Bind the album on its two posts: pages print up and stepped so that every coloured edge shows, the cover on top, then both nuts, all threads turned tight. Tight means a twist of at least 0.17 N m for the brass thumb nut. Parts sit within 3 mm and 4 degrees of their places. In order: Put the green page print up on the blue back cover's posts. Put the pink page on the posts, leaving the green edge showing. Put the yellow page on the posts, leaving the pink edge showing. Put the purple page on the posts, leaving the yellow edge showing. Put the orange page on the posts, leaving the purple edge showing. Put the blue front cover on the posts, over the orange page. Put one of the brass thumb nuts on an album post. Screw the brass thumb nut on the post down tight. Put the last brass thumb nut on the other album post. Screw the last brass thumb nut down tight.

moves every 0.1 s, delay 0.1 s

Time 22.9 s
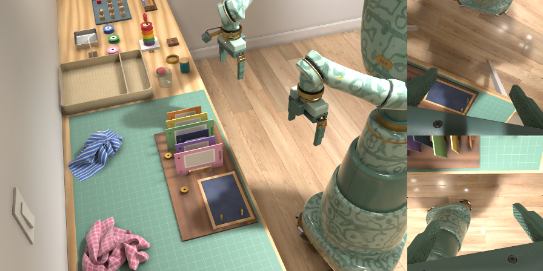C544 R512721556500600500455500589110e557651610 L559718473499600500546500411110e630683464

hold
Le499499495
L500499500e498498487
Le498497482
R501499500
L501500500
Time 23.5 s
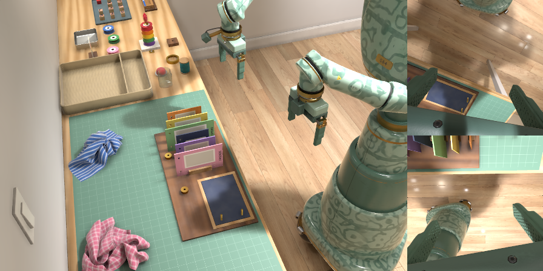C544 R512722556500600500455500589110e557651610 L559718473499600499545500411110e629682460

hold
hold
hold
hold
B501500499
B504499497
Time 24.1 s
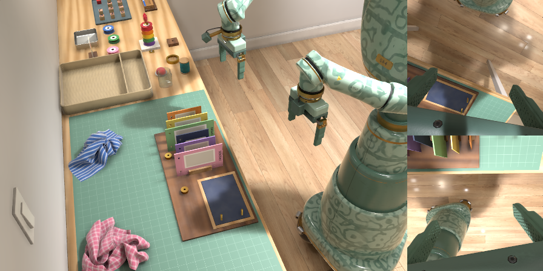C544 R512721556500600500455500589110e557650610 L559718473499600500546500411110e629682459

B508498495
B513498492
B517497490
B520496487
B522496485
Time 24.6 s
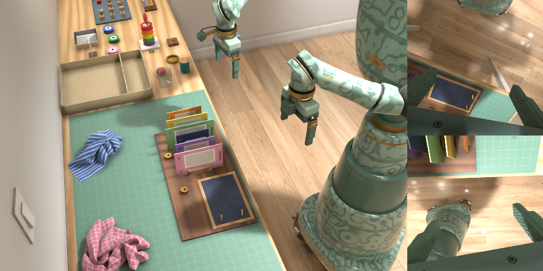C544 R508721558500600500458500591110e554650611 L553718474499600500543500410110e623682458

B525495483
B527495482
B529494481
B530494481
B531494480
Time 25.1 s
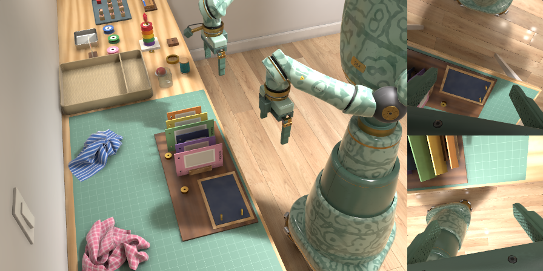C544 R497721564500600500463500593110e547650613 L536718477499600500537500407110e606682456

B530494480
B530494480
B529494482
B527495482
B525495484
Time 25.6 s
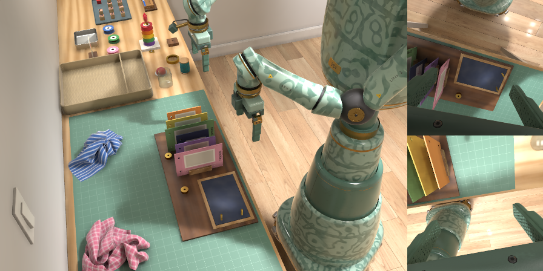C544 R484721570500600500470500595110e538650616 L518718481499600500531500405110e586682455

B522496485
B519496488
B516497490
B513498492
B508499494
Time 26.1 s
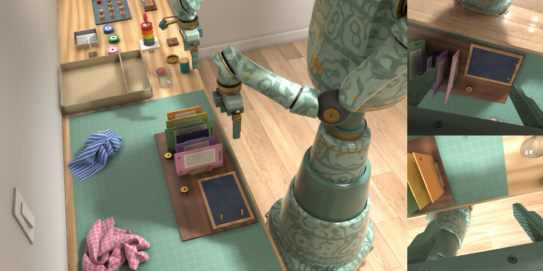C544 R477721575500600500475500597110e532650618 L506718484499600500526500404110e572682456

B504499497
hold
hold
hold
hold
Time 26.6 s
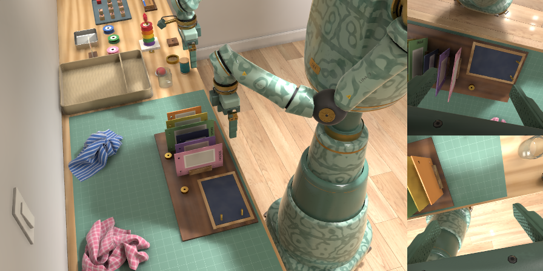C544 R476721576500600500475500597110e531650619 L504718485499600500526500403110e569682456

hold
L499499498499500501500
L497499494497500503500
L493499488494499505500
L489498482491499507500
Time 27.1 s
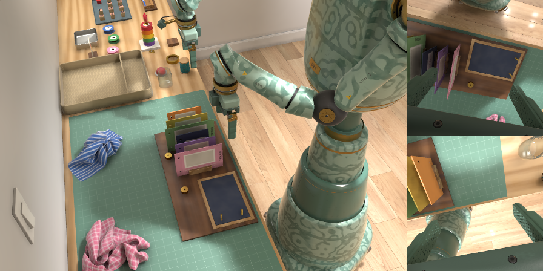C544 R476721576500600500475500597110e531650619 L503718483496600497526498403110e569682455

L485496477488499510500
L482493473486499513500e500500488
L479489468484499516500e501500486
L476484465481500518500e500499482
L473478463479502521500e499497478
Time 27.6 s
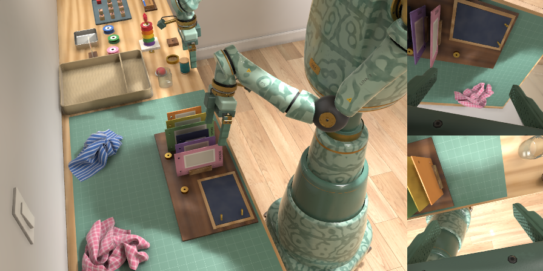C544 R476721576500600500475500597110e531651619 L494715470475593474530481406110e569681449

L472472463477504523500e500496476
L472465465475506525500e501495475
L472457468474508527500e501495473
L475451474473511528500e502494471
L478447481472513528500e503492470
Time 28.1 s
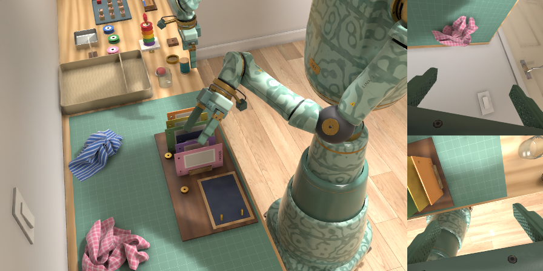C544 R476722576500600500475500597110e531650619 L479697452437555445535458417110e568679437

L483446488471515528500e504490468
L488449494473517529500e506489466
L493454500474519528500e508487464
L498462508475523525500e509485464
L504472515475525520500e511483464
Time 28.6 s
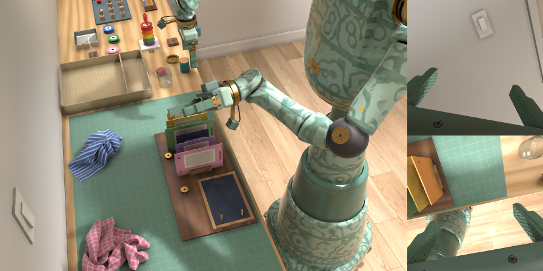C544 R476721576500600500475500597110e531650619 L472671449410491457539439431110e570674421

L511483520474527516500e512482465
L516494523474527511500e513482467
L521506524474527507500e514482469
L525516522474525503500e515481472
L528525518474523500500e516482475
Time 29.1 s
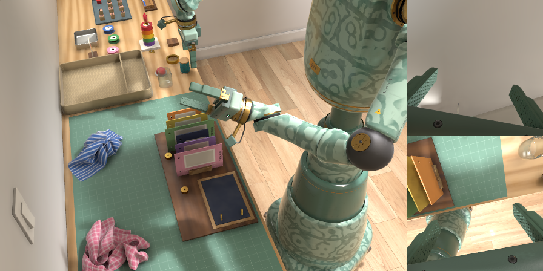C544 R476721576500600500475500597110e531651619 L480668460408463513525418449110e576666404

L529531513475521497500e515482477
L529534509477519495500e514484480
L528535504480516494500e513485483
L526533500482513495500e512487486
L524530497484510495500e510489489
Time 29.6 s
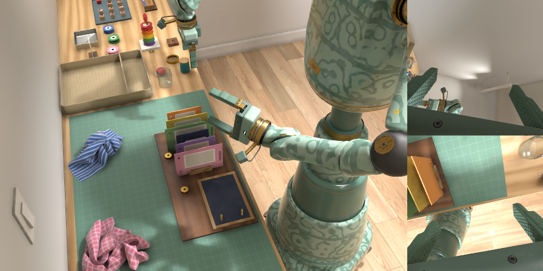C544 R476721576500600500475500597110e531651619 L495685465418483554508402481110e584657392

L520525496487508495500e509490491
L515519496490506496500e506492493
L510513497493504497500e504495496
L505507498
hold
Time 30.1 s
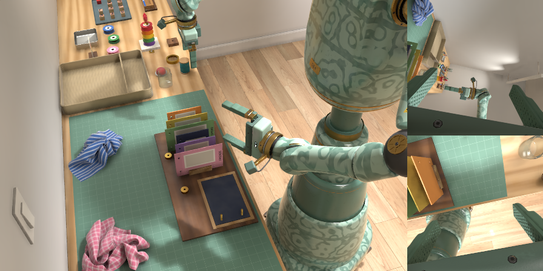C544 R476721576500600500475500597110e531651619 L503695463424500565500400500110e588653388

L501500500
hold
hold
R504498494499500503460
R509497486498500507460
R516495475497500512460
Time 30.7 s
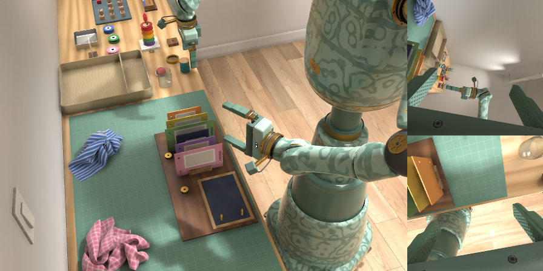C544 R476721575499600500475500597110e532650619 L503696463424500565500400500110e588653388

R520494467495500515500
R522492463494500517500
R523492461494500518500
R523491461495500518460
R522491462495500518460
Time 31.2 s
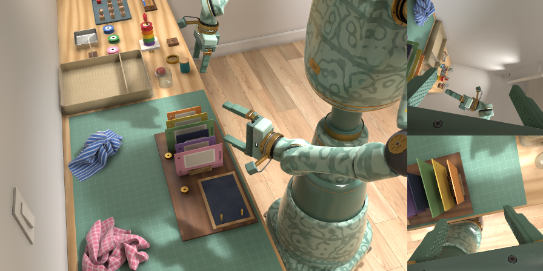C544 R486718559472596493475500597070e537652623 L503695463424500565500400500110e588653388

R522491462495500518465
R523491462495500518500
R522490462494500519500
R521490464495500518500
R517491471496500514500
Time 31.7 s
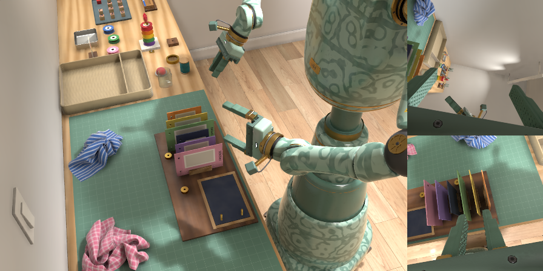C544 R497714539443581486476500597024e542665617 L503695463424500565500400500110e588653388

R512494480497500510500
R506497490
hold
hold
hold
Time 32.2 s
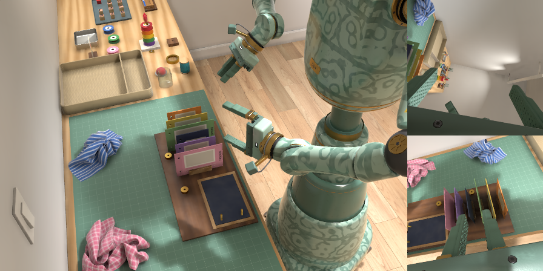C544 R502711530432571483476500597024e546673611 L503695463424500565500400500110e588653388

R500502500 L500501500
R500506500e511515499 L500506500e502509500
R500513500e521529497 L500513500e504518500
R500520500e526538496 L501520500e504524500
R500524500500500501500e526538495 L500524500e502526501
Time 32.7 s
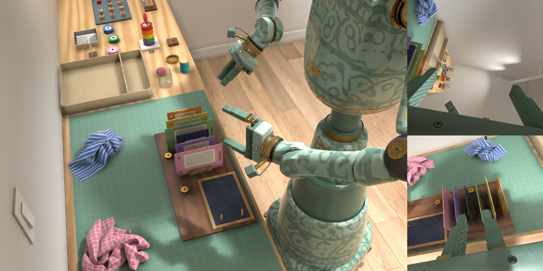C544 R502715530432571483476500597024e550679610 L503699463424500565500400500110e589656388

R500526500e524536494 L500527500e501527501
R500523500e519533495 L500524500e501525500
R500522500e517531494 L500522500e502524499
R500520500e515530494 L501520500e502523499
R500520500e514529494 L501520500e501522499
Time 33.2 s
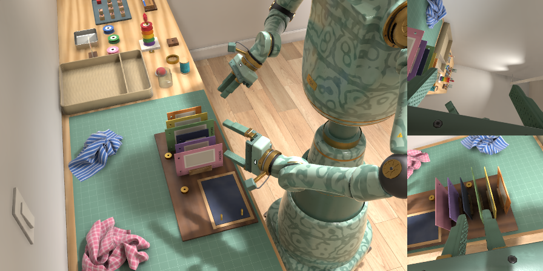C544 R502728530432571483475500597024e561697607 L503712463424500565500400500110e590670388

R500520500e514528494 L500520500e500522499
R500521500e514528493 L500521501e500523499
R500521499e515529492 L500521501e501523499
R500520499e517529491 L500521500e501523498
R500520500e518529490 L500520500e501522498
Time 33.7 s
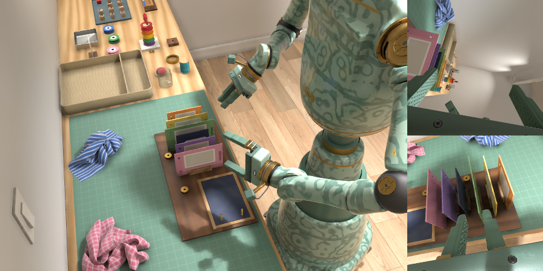C544 R502739530432571483475500597024e568711604 L503723463424500565500400500110e590681388

R500519500e521529488 L501520500e501522498
R500517500e523529485 L501517500e502521497
R500511500500500501500e523527482 L500511500e503518496
Re521517484 L500504500
hold
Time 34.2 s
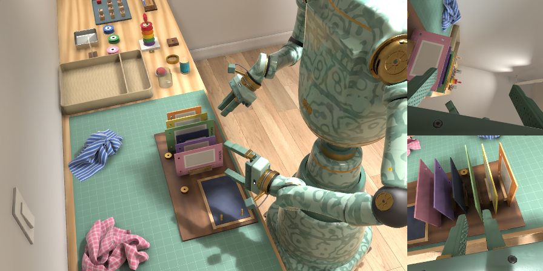C544 R502748530432571483475500597024e579726597 L503732463424500564500400500110e591693387

hold
hold
hold
hold
Re508502494
Re512503490
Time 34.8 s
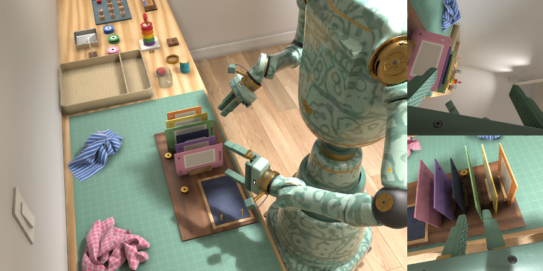C544 R502747530431571483475500597024e582728594 L503732463424500565500400500110e591693387

hold
hold
hold
R493506499 L500500500499500500460
R485514497 L500499500499500500460
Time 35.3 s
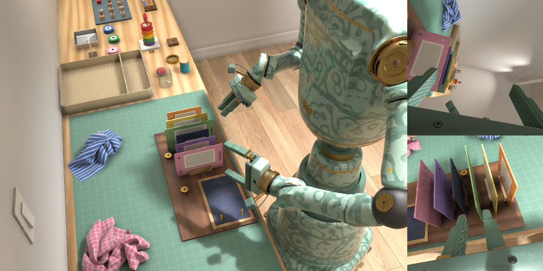C544 R502747530431571483475500597024e585728592 L503732463424500565500400500110e591693387

R479520496 L500499500500500500460
R476522495 L500499501500500500460
R478520496 L500500501500500500468
R482517497
R490510498
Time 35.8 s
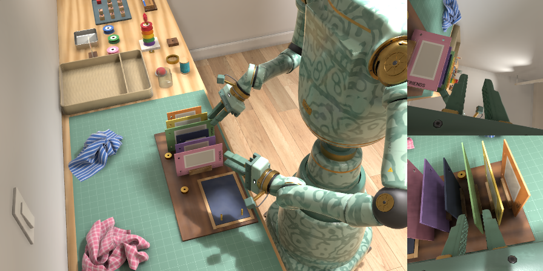C544 R492757528431571483475500597024e577729590 L503731463424500564500400500024e591693386

R497503499501500500500
hold
hold
hold
R500500500500500500476
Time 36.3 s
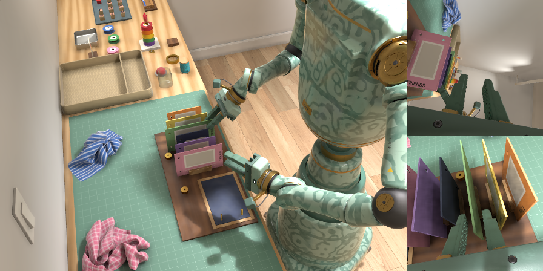C544 R489759527431571483475499597024e575729589 L503732463424500564500400500024e591693386

hold
hold
hold
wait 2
R500494501
R500484501
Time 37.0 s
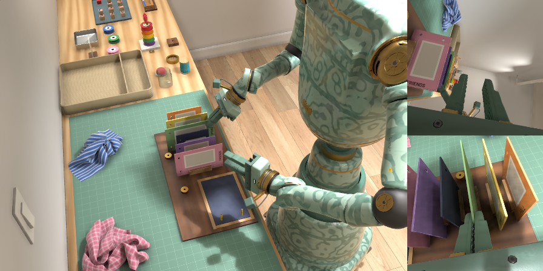C544 R489759527432571483475499597002e575729589 L503732463424500564500400500024e591693386

R500469501e496501496
R500454501e494502490
R500445500499500500500e492503481
R501442500e491505472
R502450499496498498500
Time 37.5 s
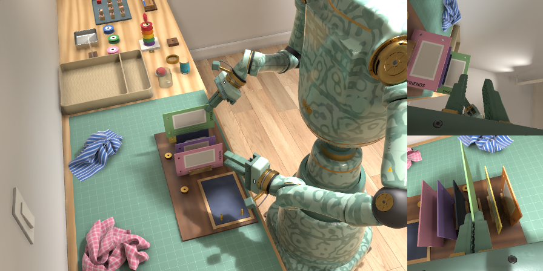C544 R489739527432571483475500597002e573730585 L503732463424500564500400500024e591693387

R504466496491496494500
R505481493486495491500
R505491493484495490500
R505496493484495490500
R505498493484494490500
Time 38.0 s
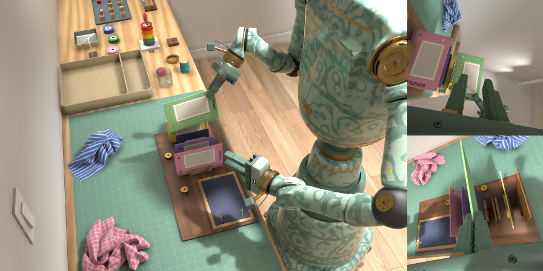C544 R491726525443573463470523592002e570732574 L503732463424500564500400500024e591693386

R505499492484494490500
R505499492484494490500
R506500492484494489500
R506501493484494489500
R505501492484494490500
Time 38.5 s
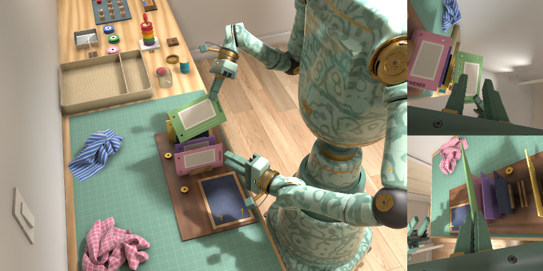C544 R494726520462568437468554578002e569731576 L503732463424500564500400500024e591693386

R505502492484494490500
R505502491484494490500e502500500
R505503491484495490500e503500497
R505503490484495490500e503501497
R505504490484494490500e501501497
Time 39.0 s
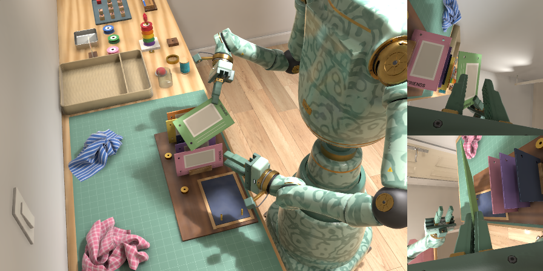C544 R496727516480551417474579555002e570731578 L503732463424500564500400500024e591693386

R505505490484494490500e500500495
R505505489484494490500e500500494
R506506489484494489500e500500493
R506506488484494489500
R505506488484495490500
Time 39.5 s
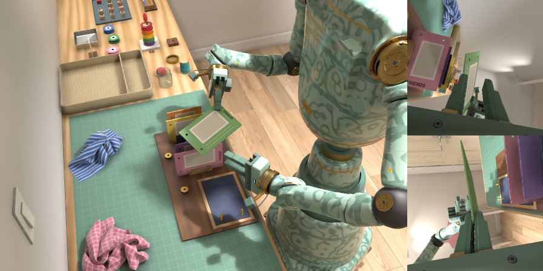C544 R499730510497526404486595526002e570731575 L503732463424500564500400500024e591693386

R506506487485495490500
R506506488487495491500
R505505491490496493500
R503503495493498496500
R501501498
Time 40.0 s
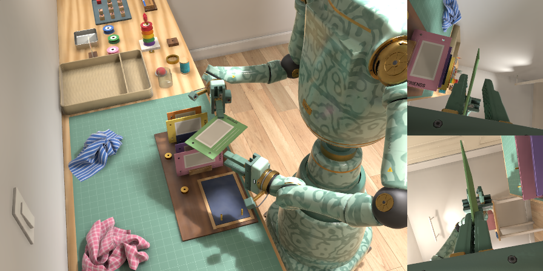C544 R501733504506502400500600502002e569731571 L503732463424500564500400500024e591693387

hold
hold
L499500505
L498499512500500501500
L495499521501500502500
L493500525
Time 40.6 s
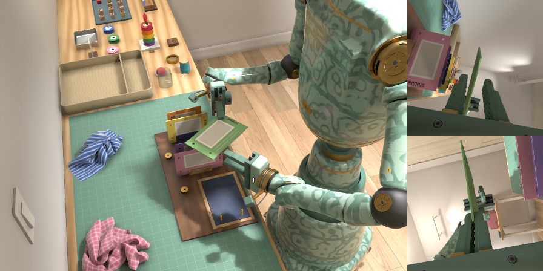C544 R502733504506501400500600501002e569731571 L502731465424500565500400500024e590694388

L492500521
L492499513
L495500506
L498500502
hold
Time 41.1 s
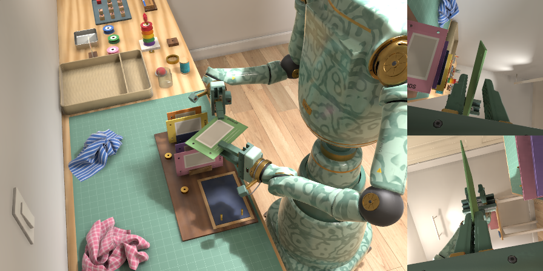C544 R501733504506501400500600501002e569731571 L499731474424498565501400499024e587700392

hold
L500499500500500500476
hold
hold
L501500500
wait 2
R500499500500499500522
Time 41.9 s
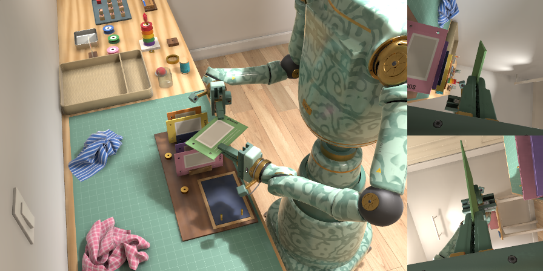C544 R502733504507501400500600501002e569731571 L499731474424498564502400499002e587700393

hold
hold
hold
R501500502
R500500510
R499500518e501500509
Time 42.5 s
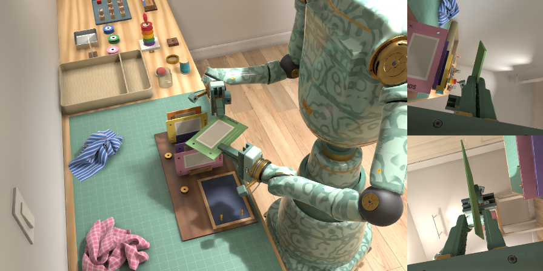C544 R502733504507501400500600501024e568731571 L499731474424499564501400499002e587700392

R499502522505502503500 L502502498500497501500
R500504519510504507500 L505504494500493501500
R502505508513505509500 L509508489500487500500
R503506498514505510500 L511511485500483499500
R504507493515505510500 L512513484500481500500
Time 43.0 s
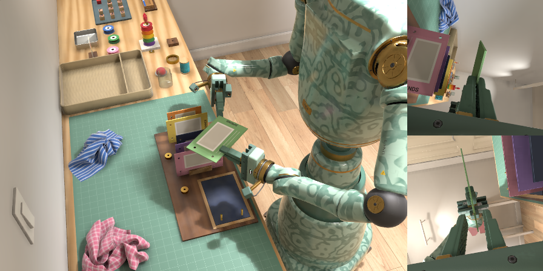C544 R501735513502513401493599513024e571731576 L500733472418498557502400500002e592703394

R503506492516506510500e514501488 L511513484500480500500
R503506493516506510500e514501486 L511514485500480500500
R502505493515506510500e514501486 L511514485500480500500
R502505493515506510500e514500486 L511514486500480500500
R502505494515506510500e514500484 L511513487500480499500
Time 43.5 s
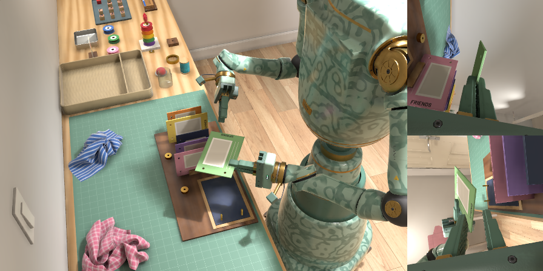C544 R503738509488540409479589541024e578732571 L506740463403499526501400500002e605713401

R502505495516506510500e514499485 L510513488500480499500
R503505494516506510500e512499491 L509514489500480500500
R502504494515505510500e509499499 L508519489500481500500
R502505495515505509500e507499503 L508526490500482500500
R502504495515506510500e506499503 L506536492500485500500
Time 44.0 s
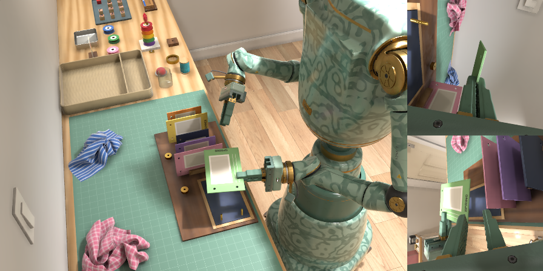C544 R504741506471560425470569566024e585732565 L511748457400500491500400500002e613722414

R502504495516506510500e505500503 L505542495500489500500
R503504496516506510500e504500502 L503538497
R502503496515506510500e505499496 L501528499500498500500
R502504495515506510500e504499495 L500515500
R502503495516506510500e499500497
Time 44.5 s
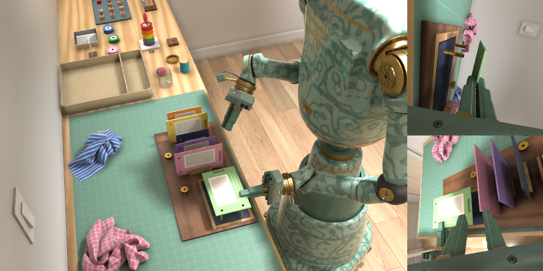C544 R505743503454572448468542585024e587731566 L513767454403499475501400501002e612728427

R502503496516505510500e495501500 L500500500
R502503496515505510500e493501499
R501506496515506510500e494500496
R500509496514506509500e492500495
R497514496510504506500e491501498
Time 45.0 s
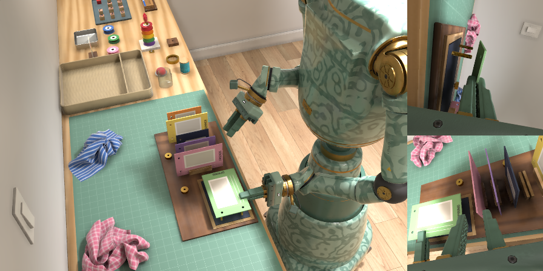C544 R506745501437573474472511596024e585732565 L512768454403500475500400500002e612728428

R494517497506502504500
R495512499
R498505500
R500500500
hold
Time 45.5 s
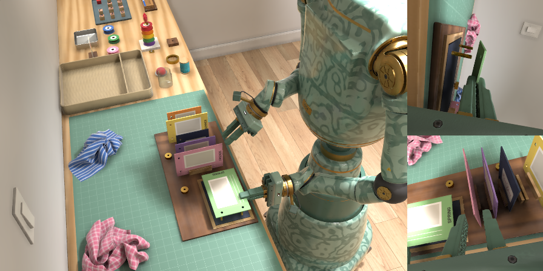C544 R504751499431571484476499597024e582732564 L512768454403500475500400500002e612728428

hold
hold
R496504499 L500499501502500494500
R492509497 L499499503503500490500
R486514496500500499500 L499501503503500492500
R484516496 L500503501
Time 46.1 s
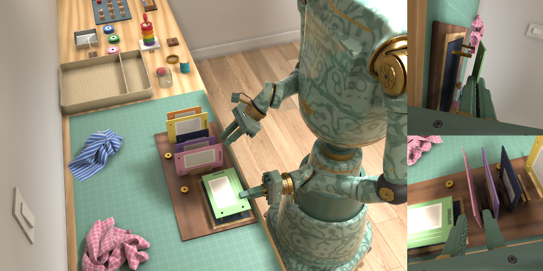C544 R503753499431571484476499597024e581732564 L512768455404507475493400498002e613728427

R485514496 L500507500
R489511497500499499500 L500510500
R494506498 L501512500
L501511500
L500507500
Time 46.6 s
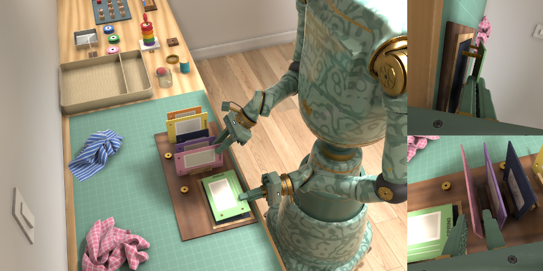C544 R496760497433572483475499597024e575732563 L512772455404510475491400497002e612728428

hold
hold
R500500500500500500476
hold
hold
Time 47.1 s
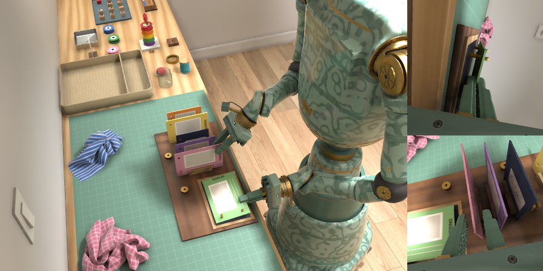C544 R496760497433572483475499597013e575732563 L512774455404510475490401497002e612729429

hold
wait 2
R500489500 L501499500500500500510
R500476501 L502499501
R501460501e500499489 L508500506
R501449501e490498488 L515499511
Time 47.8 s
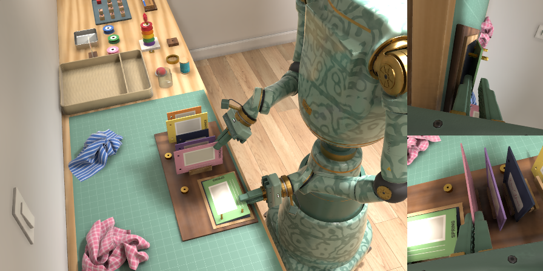C544 R496755497433572483475499597002e576732562 L512774455404510475490401497012e612729429

R501443500e480497487 L518497513
R501445501498500499500e476496487 L516496512
R501458502493498496500e482497492 L507492508500503501500
R501474504488496492500e492499498 L498488504500507501512
R502487505485495490500 L491480502500513502500
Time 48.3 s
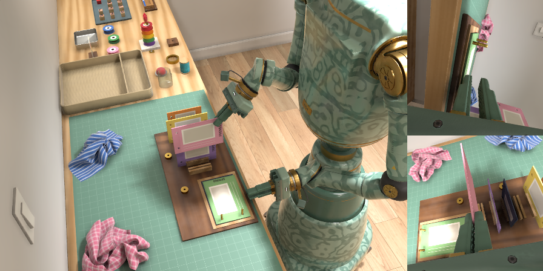C544 R496730497435573479474504596002e568730556 L519772460403510476490401497012e617728430

R502494505484494490500 L489474502500517502500
R502497504484494490500 L488471503500519502500
R502498504484495490500 L488470503500520502500
R502499504484495490500 L488470503501520502500
R501500505484494490500 L488470503501520502500
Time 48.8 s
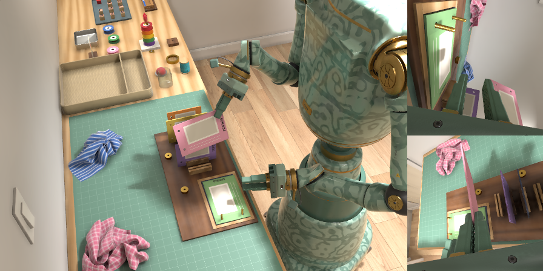C544 R497726500452573452469536588002e569731558 L514759462400507504493400500024e613721412

R501500505484494490500 L488470503501520502500
R501501504484495489500 L488470504500520503500
R502502503484495489500 L489470503500520503500
R502502503484494490500 L490469503501520503500
R502503503484494490500 L490470503501520502500
